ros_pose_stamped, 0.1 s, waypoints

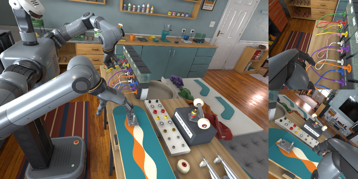R 445 -420 1174, 0 0 -100, 100 0 0, 96, tips 17 -13 122, 29 106 123, 6 107 125, -18 107 121. L 505 1 1162, 58 -12 -80, 50 -72 48, 48, tips 17 -2 124, 28 -91 125, 6 -44 75, -13 -40 67. Base. Camera 394 -825 1570, 24 79 -56, 97 -21 12
right_pose: {position: {x: 0.4454, y: -0.4200, z: 1.1742}, orientation: {x: 0.707, y: 0.707, z: -0.002, w: 0.000}}
right_gripper: {position: 0.0960}
right_thumb: {thumb_x: 0.0168, thumb_y: -0.0127, thumb_z: 0.1219}
right_index: {index_x: 0.0291, index_y: 0.1060, index_z: 0.1235}
right_middle: {middle_x: 0.0056, middle_y: 0.1070, middle_z: 0.1246}
right_ring: {ring_x: -0.0180, ring_y: 0.1068, ring_z: 0.1211}
left_pose: {position: {x: 0.5052, y: 0.0011, z: 1.1624}, orientation: {x: 0.889, y: 0.334, z: 0.265, w: 0.168}}
left_gripper: {position: 0.0482}
left_thumb: {thumb_x: 0.0167, thumb_y: -0.0025, thumb_z: 0.1237}
left_index: {index_x: 0.0276, index_y: -0.0906, index_z: 0.1248}
left_middle: {middle_x: 0.0056, middle_y: -0.0437, middle_z: 0.0751}
left_ring: {ring_x: -0.0131, ring_y: -0.0402, ring_z: 0.0667}
base: {forward: 0.0000, left: 0.0000, turn_left: 0.000}

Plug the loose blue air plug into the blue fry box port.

right_pose: {position: {x: 0.4449, y: -0.4200, z: 1.1747}, orientation: {x: 0.707, y: 0.707, z: 0.000, w: 0.000}}
left_pose: {position: {x: 0.4285, y: 0.0214, z: 1.2296}, orientation: {x: 0.892, y: 0.329, z: 0.263, w: 0.162}}
left_gripper: {position: 0.0492}
left_thumb: {thumb_x: 0.0168, thumb_y: -0.0023, thumb_z: 0.1237}
left_index: {index_x: 0.0277, index_y: -0.0909, index_z: 0.1249}
left_middle: {middle_x: 0.0056, middle_y: -0.0439, middle_z: 0.0747}
left_ring: {ring_x: -0.0131, ring_y: -0.0402, ring_z: 0.0666}
